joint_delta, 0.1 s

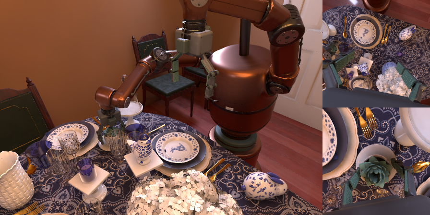R joints 116 31 -114 44 121 -83 -52, 834 -211 42, -2 -16 -99, -99 13 0, 101. L joints 154 42 -123 54 146 -104 31, 685 175 417, 0 0 -100, 0 100 0, 138. Torso joints 191. Camera 1120 580 723, -51 -67 -54, -78 63 -3

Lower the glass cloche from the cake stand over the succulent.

R500500500500500500500504
